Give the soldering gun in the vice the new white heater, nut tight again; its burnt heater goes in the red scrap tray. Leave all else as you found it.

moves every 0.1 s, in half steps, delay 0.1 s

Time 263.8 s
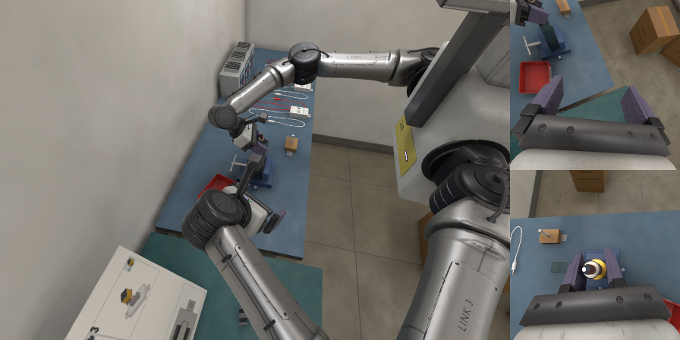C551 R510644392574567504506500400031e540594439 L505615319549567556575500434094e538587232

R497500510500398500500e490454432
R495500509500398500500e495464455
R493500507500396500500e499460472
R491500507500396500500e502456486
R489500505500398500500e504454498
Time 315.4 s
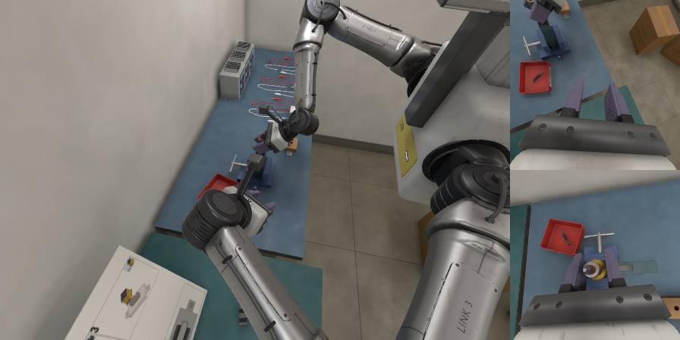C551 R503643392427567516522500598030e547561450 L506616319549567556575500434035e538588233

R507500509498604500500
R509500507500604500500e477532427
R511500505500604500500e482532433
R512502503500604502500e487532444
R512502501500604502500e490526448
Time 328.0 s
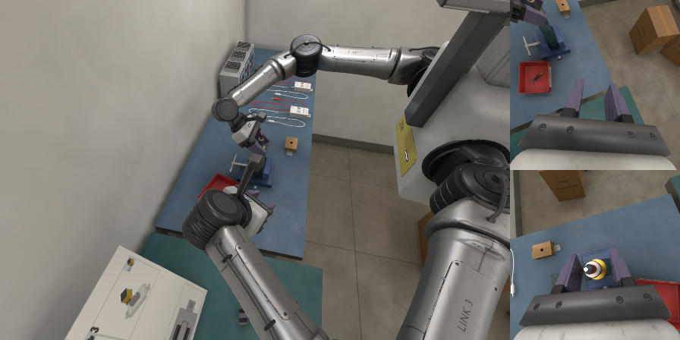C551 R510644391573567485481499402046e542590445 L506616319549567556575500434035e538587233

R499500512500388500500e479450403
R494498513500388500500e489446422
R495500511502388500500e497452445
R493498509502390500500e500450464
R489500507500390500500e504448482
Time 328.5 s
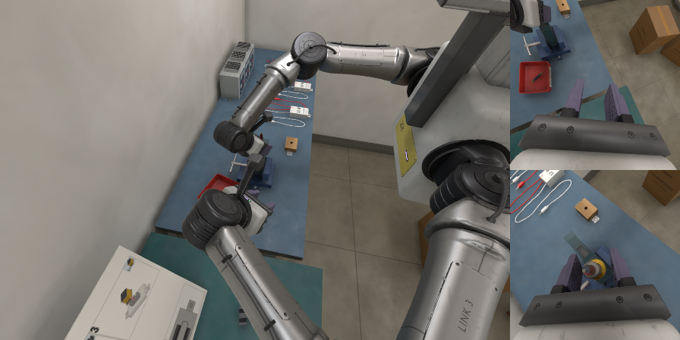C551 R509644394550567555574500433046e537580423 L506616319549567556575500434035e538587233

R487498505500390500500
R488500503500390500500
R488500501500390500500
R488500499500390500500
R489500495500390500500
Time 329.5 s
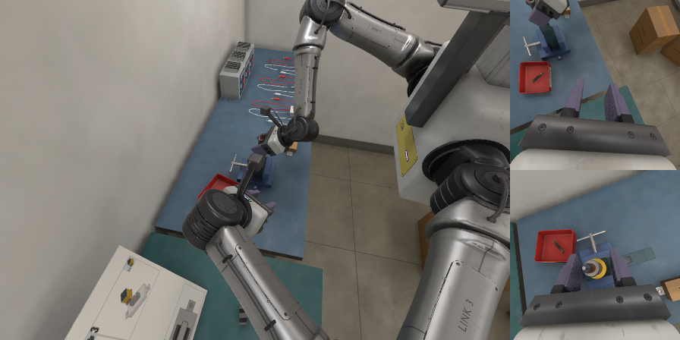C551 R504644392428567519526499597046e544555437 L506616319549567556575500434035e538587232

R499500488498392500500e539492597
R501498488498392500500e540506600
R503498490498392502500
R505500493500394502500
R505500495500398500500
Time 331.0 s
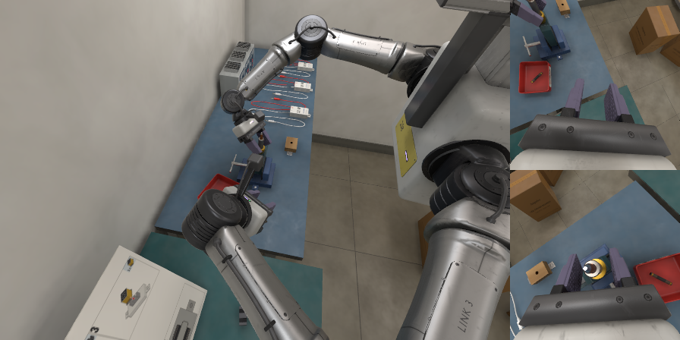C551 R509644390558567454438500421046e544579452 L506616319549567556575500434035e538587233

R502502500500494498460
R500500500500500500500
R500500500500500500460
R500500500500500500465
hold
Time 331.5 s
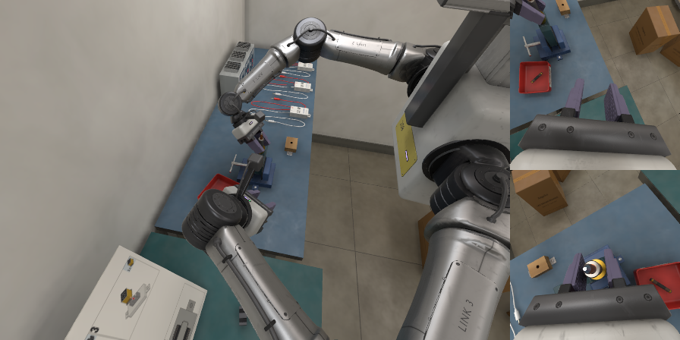C551 R509644390563567460447500415031e543580449 L506616319549567556575500434035e538587233

R500500500
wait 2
R500500498500522500500
R497500496500548500500
R495500493500576500500e534480573
R493500493502596500500
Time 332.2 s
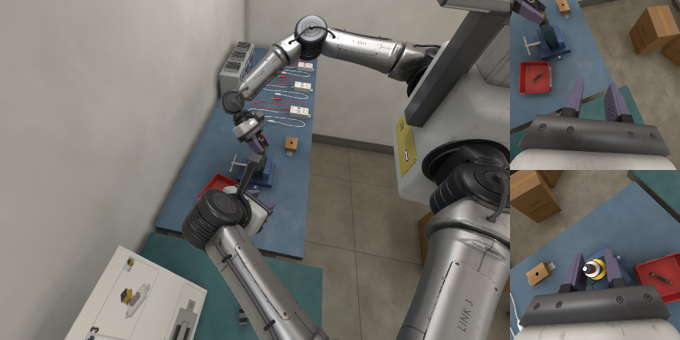C551 R509644389555567450433500425030e545579454 L506616319549567556575500434035e538587233

R491500495502606500500e551460581
R490500497500608500500e549450564
R490500499500604500500e537448541
R490500501500602500500e521436509
R490500501500602500500
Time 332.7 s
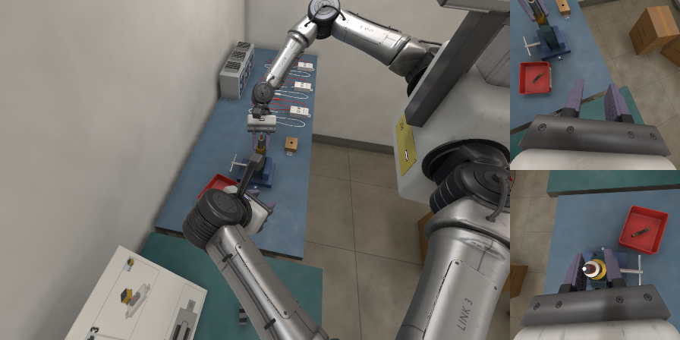C551 R506644388493567426400500509030e557568472 L506616319549567556575500434035e538587233

R492500503500602498500
R491500505498604498500e474430416
R493500507498606500500e472476432
R495500507498606500500e468534462
R497500510500606500500e463560471
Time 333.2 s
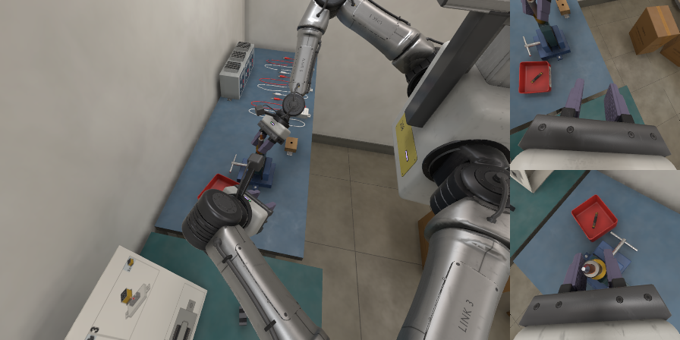C551 R504644390435567463451500587030e553551457 L506616319549567556575500434035e538587232

R499500510500606500500
R503500510498608500500
R505500511498608500500
R507500509500608500500
R509500509500608500500e476538429
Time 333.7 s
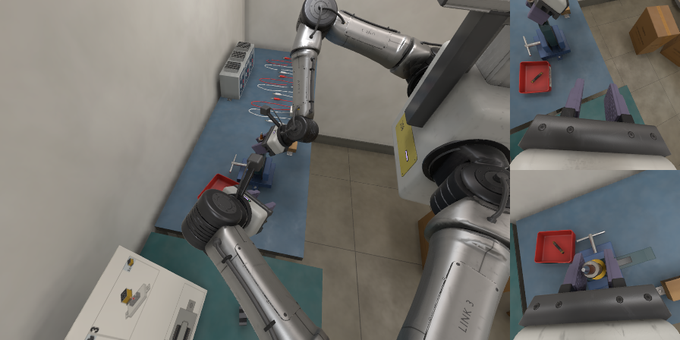C551 R504644393434567534545500589030e543563442 L506616319549567556575500434035e538587232

R511500507500608500500e482534433
R511500505500608500500e486538448
R514500504500606500500e488528446
R512500499500606500500e493530461
R512500497500606500500e495528471
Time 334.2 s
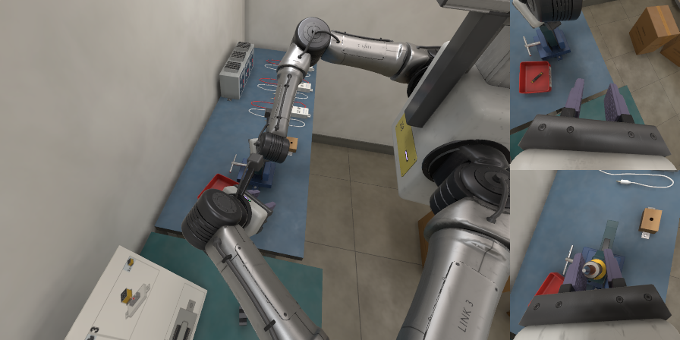C551 R506644395493567574599500510030e538573426 L506615319549567556575500434035e538587233

R513500495500606500500e496528481
R511500493500606500500e498532500
R509500491500606500500e500536518
R507500491500604500500e502534536
R505500491500594500500e502524547
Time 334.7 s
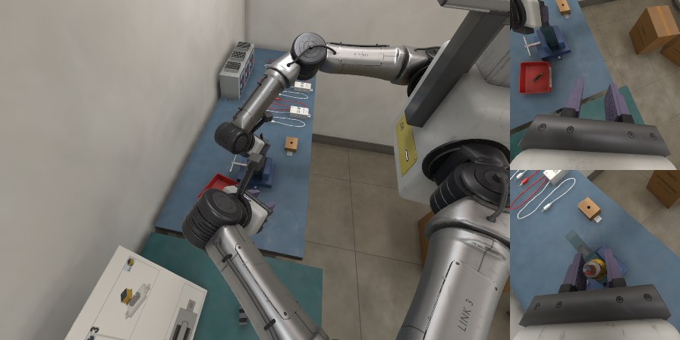C551 R509644394558567546563500422030e537582424 L506616319549567556575500434035e538587233

R503500490500580500500e506512549
R503500492500568500500
R501500492500560500500
R501500494500556500500
R499500494500554500500
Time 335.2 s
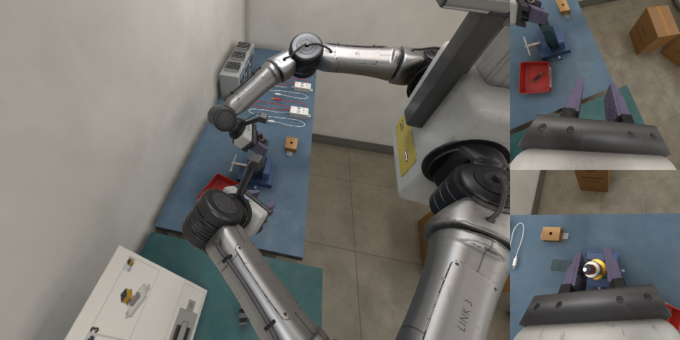C551 R510644391574567497496500400030e539586436 L506616319549567556575500434035e538587232

R499500494500552500500
R497500494500552500500
R498500496500548500500
R498500496500544500500e522516555
R498500496500540500500
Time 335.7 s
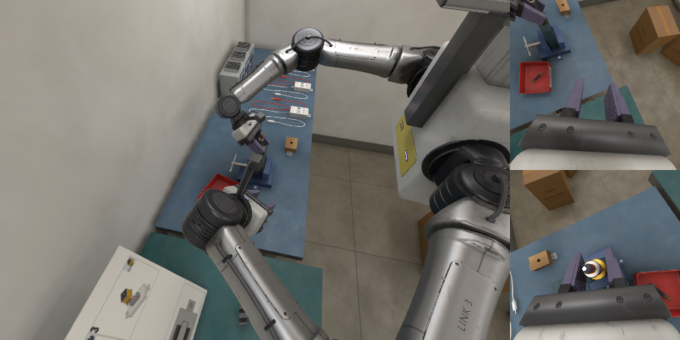C551 R510644390565567464452500412032e543587450 L506616319549567556575500434035e538587233

R498500498500536500500
R498500498502528500500
R496500500502522500500
R496500502500514502500
R498500502
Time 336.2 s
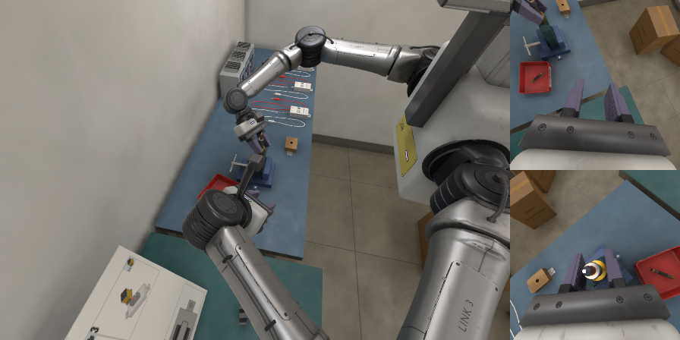C551 R509644389553567448430501429031e547589459 L506616319549567556575500434035e538587232

hold
hold
R498500502500502500525
hold
hold
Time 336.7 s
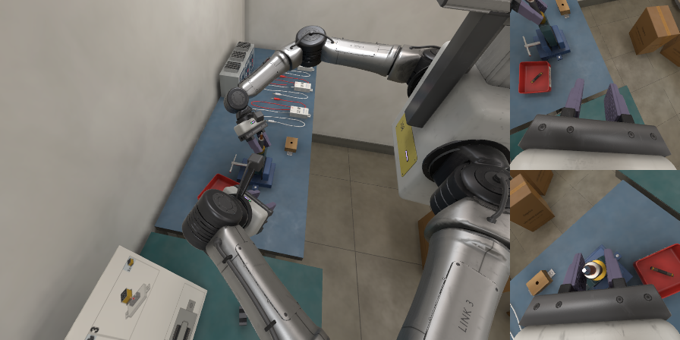C551 R509644389552566446428500430031e548589460 L506616319549567556575500434035e538587232

hold
hold
hold
hold
R500490500
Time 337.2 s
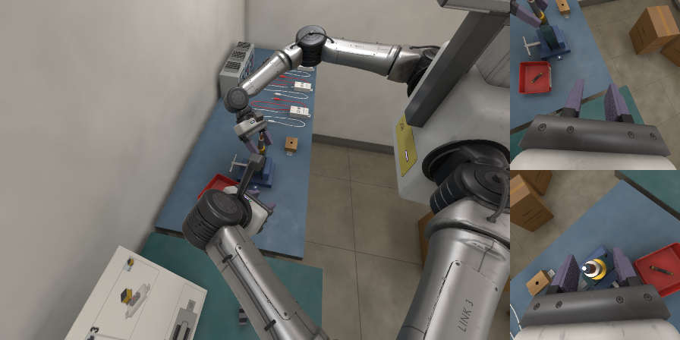C551 R509644389552567446428500431056e548589460 L506616319549567556575500434035e538587233

R500476500
R500452500e503486508
R500430500e508482515
R502416500
R502412500
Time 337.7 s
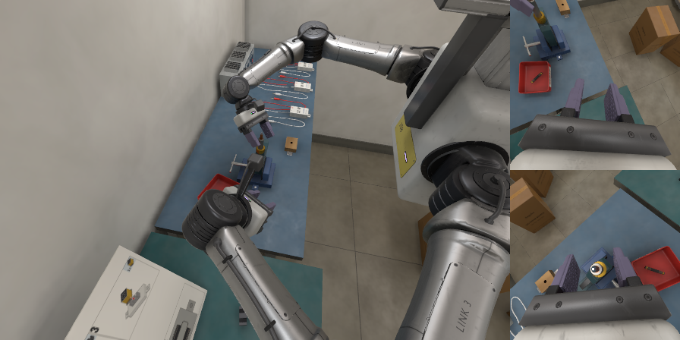C551 R509632389551567446428500431056e549586462 L506616319549567556575500434035e538588233

R514414504500500500500
R532414506
R555430511e531452542
R573446515
R567464514
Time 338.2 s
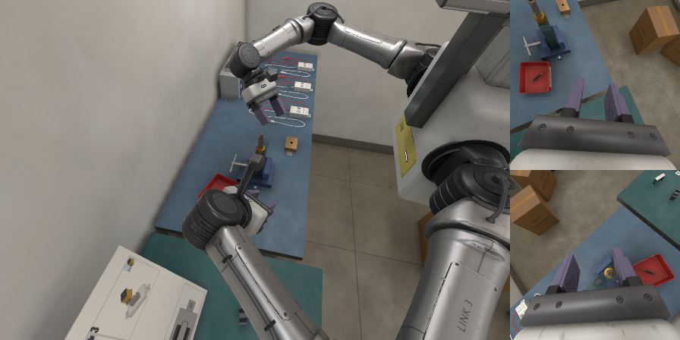C551 R518611391551567446428500431056e553574469 L506615319549567556575500434035e538587233

R547478510
R524488505
hold
hold
hold
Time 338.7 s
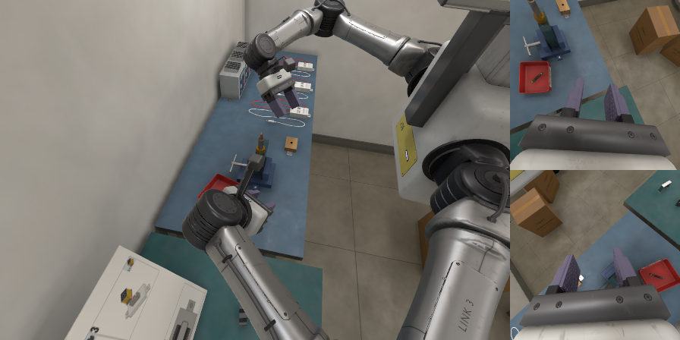C551 R526606393551567446428500431056e559570476 L506616319549567556575500434035e538587232

hold
hold
hold
hold
hold
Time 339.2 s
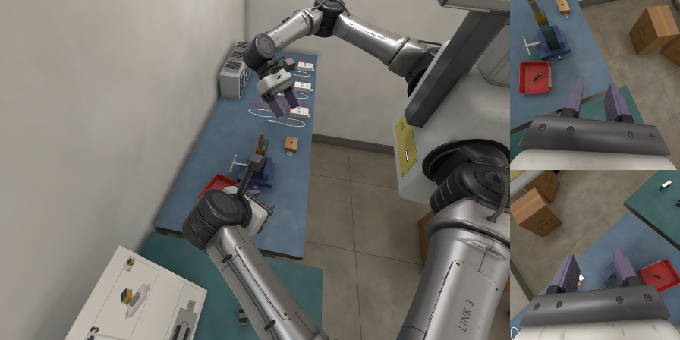C551 R526607393551567446428500431056e559570476 L506616319549567556575500434035e538587233

hold
hold
hold
hold
hold
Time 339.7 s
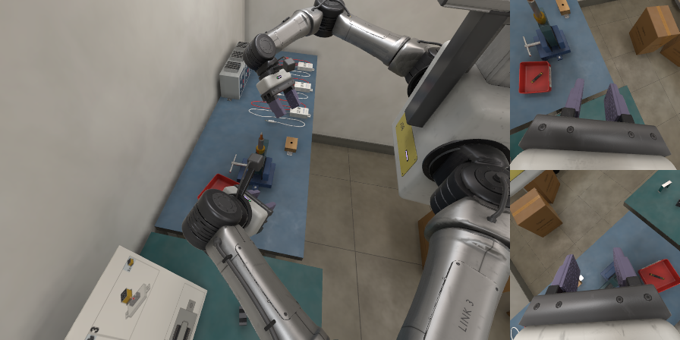C551 R526607393551567446428500431056e559570476 L506616319549567556575500434035e538587233

done
